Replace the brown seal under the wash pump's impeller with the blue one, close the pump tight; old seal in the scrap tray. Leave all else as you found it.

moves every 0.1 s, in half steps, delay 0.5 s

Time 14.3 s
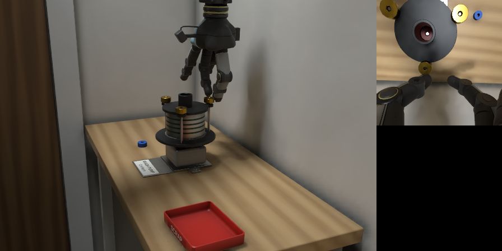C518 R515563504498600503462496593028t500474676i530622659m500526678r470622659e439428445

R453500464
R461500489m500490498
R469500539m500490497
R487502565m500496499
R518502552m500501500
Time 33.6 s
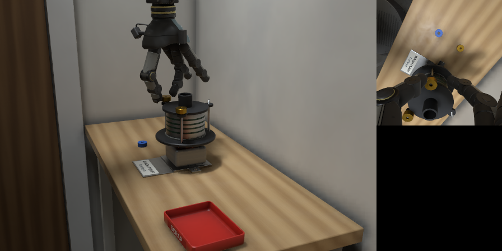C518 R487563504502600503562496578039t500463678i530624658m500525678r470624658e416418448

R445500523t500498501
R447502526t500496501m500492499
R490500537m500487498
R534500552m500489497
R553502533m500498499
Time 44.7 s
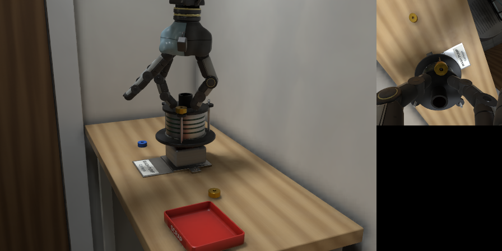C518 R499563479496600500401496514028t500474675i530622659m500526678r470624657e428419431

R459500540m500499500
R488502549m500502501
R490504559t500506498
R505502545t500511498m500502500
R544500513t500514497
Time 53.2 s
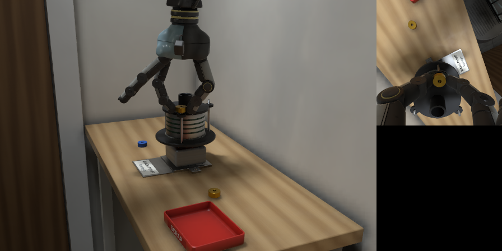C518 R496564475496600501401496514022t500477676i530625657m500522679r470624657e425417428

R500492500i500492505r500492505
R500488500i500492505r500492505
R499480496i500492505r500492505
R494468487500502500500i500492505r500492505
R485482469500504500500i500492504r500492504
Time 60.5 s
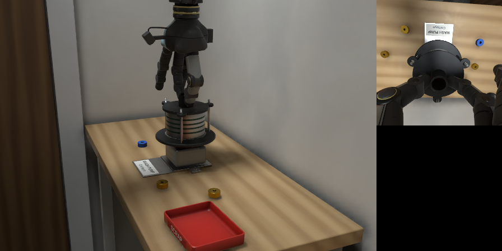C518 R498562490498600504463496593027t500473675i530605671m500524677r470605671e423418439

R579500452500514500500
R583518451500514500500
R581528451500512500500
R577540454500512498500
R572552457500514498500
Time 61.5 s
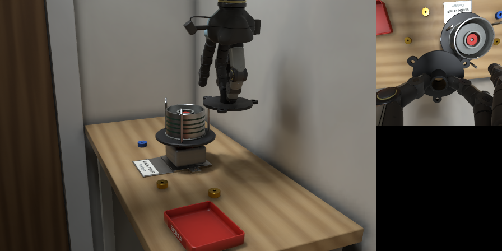C518 R524557474499600504477496597027t500473675i530599675m500524677r470595677e435423436

R498592500
R498576500
R498554500t500513496i500499500m500479493
R500528500t500505499m500493498
R500510502t500499500i500501500m500501500
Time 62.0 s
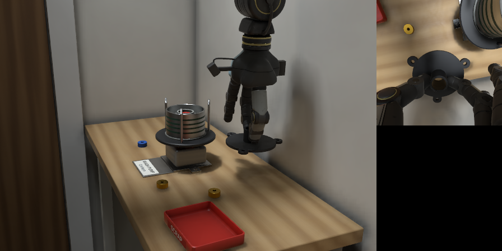C518 R535579468499600504487496599027t500473675i530599675m500524677r470595677e451434439

Ri500501500
R498500500t500499500
Rt500499500m500500499
Rt500497500m500502500
R500500500t500494500i500508495m500506500r500510495
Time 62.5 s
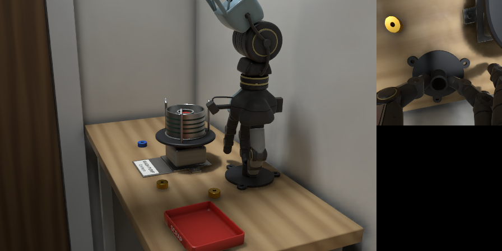C518 R535597468500600504487496599028t500472675i530597675m500524678r470595677e460443441

Rt500494500i500514491m500507500r500517491
Rt500497500i500519487m500505500r500519489
R500494500i500516489r500516489
R500470500t500496500i500512491m500504500r500513490
R500440500t500493500i500507494m500507500r500510492
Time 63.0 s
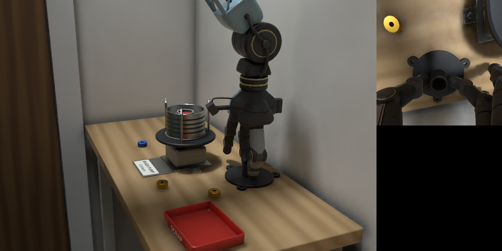C518 R534597468500600504487496599034t500469675i530599675m500527677r470595676e459442441

R498416500t500490500i500504496m500510500r500507494
R498404502500498502500t500488500m500511500
R493400505500494502500t500487500m500512500
R484402510500490500500t500487500m500512500r500501499
R471408517500488500500t500487500m500512500
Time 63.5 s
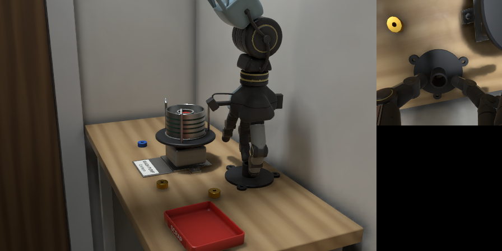C518 R535593468500600504487496599047t500464675i530621660m500534678r470619662e458441441

R455416527500488502500t500487500m500512500
R441432537500490502500t500488500m500511500
R428448545500490502500t500492500
R421466550500488502500
R417484551500488502500
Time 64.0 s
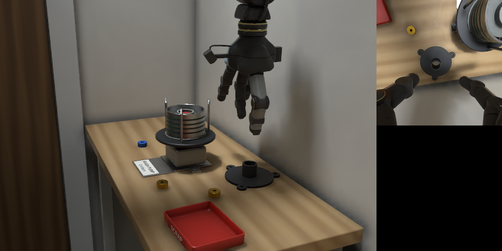C518 R532567469500600504482496598079t500448676i530624657m500551678r470624657e445430437

R416506553500488502500
R419522549500488500500
R439538538500490500500
R460546524500492502500
R484534510
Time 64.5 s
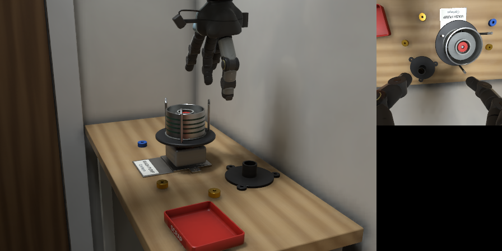C518 R514552480499600504471496596104t500435676i530624657m500563678r470624657e428420436

hold
R498498500502500500500
hold
R500504500
R502520500
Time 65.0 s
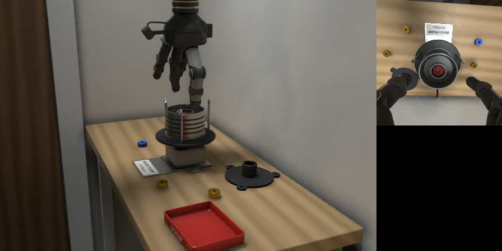C518 R497560491499600503463497593105t500435676i530624657m500563678r470624657e422418439

R502540500
R502548500e523514520
R500540500
R498522500
hold
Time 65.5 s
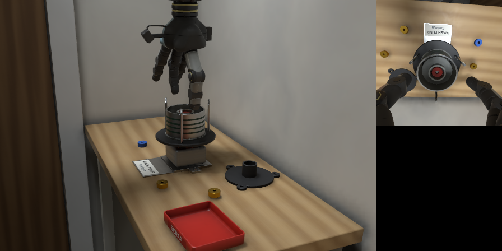C518 R497561491499600504463496593105t500435676i530624657m500563678r470624657e423418439

hold
Rt500505500m500497500
Rt500508500m500494500
Rt500507500
Rt500498500m500494500
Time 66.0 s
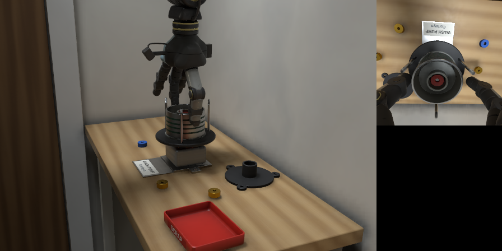C518 R497571491498600504463496593105t500435676i530624657m500563678r470624657e428421443

Rm500494500
Rm500494500
Rt500502500
Rt500509500i500496504m500488500r500495505
Rt500515500i500493506m500480498r500493506
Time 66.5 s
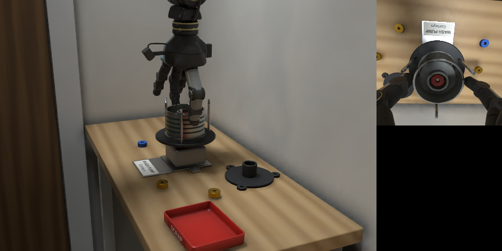C518 R497571491498600504463496593094t500440676i530624657m500558678r470624657e428421443

Rt500516500i500493506m500478498r500493506
Rt500518500i500492506m500475497r500490508
Rt500518499i500492506r500493505
Rt500518499i500492506r500495503
Ri500492505
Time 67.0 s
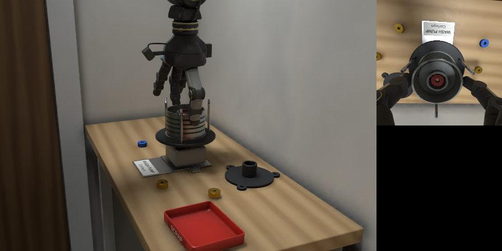C518 R497571491498600504463496593090t500439676i530623658m500552678r470623659e428421443

Ri500492505r500501499
R500498500i500492505r500503498
R500486500i500492505
R500470500
R500446500
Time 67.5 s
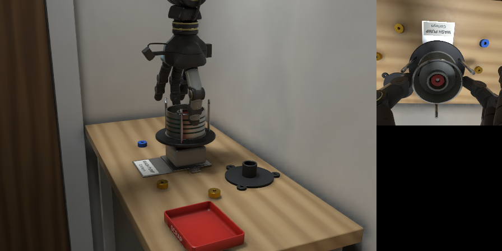C518 R497571491498600504463496593088t500440676i530611668m500552678r470606672e428421443

R500428498
R503412494
R508412487
R529432460
R548462433
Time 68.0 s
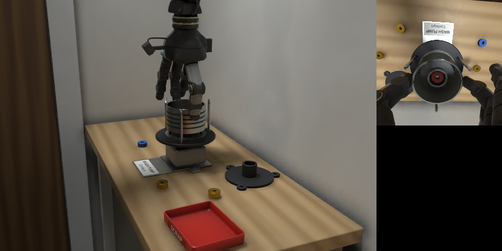C518 R497568491499600504463496593088t500440676i530601674m500552678r470604673e426420442

R560496417
R559522413
R559538414
R556544418
R556550422
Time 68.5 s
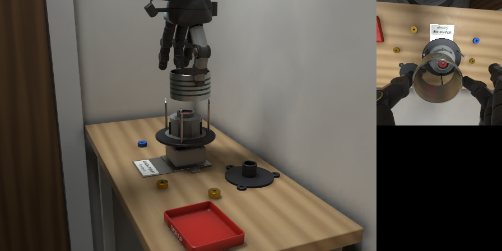C518 R501546485499600504463496593088t500440676i530599675m500552678r470604673e417415435

R553556424
R551560423
R551562425
R548566429
R547570435
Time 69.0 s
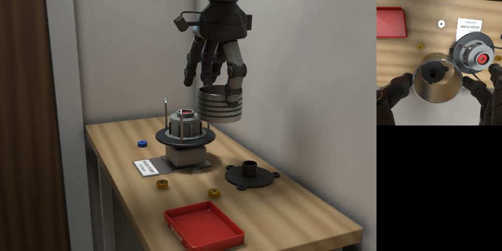C518 R517554462498600504463495593088t500440676i530599675m500552678r470604673e426418430

R542576440
R535578447
R524570465
R511556484t500513500m500481498r500503498
R503532496t500504500m500493500r500501499
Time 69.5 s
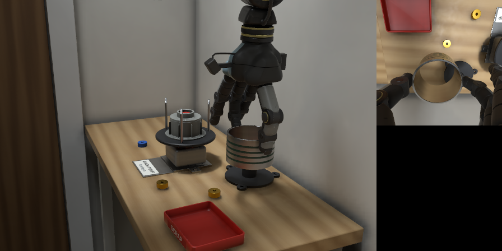C518 R530570444498600504463495593088t500440676i530599675m500552678r470604673e443427425

R500512502t500499500m500501500r500501500
R498500502
Rt500499500
Rm500501500
Rt500497500i500503498m500503500r500502499
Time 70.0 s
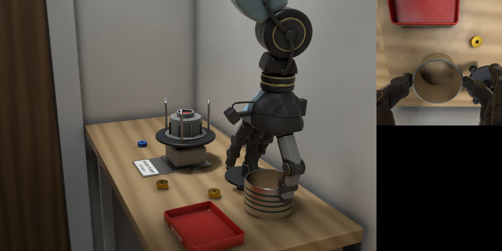C518 R538589432498600504463495593088t500440676i530599675m500552678r470604673e458438421

Rt500494500i500510494m500509500r500508495
Rt500492500i500515491m500509500r500513491
R500500500t500496500i500516489r500513490
Rt500499500i500513491r500510492
R500498500t500502500i500505495r500509493
R498472502t500502500i500505496r500509492
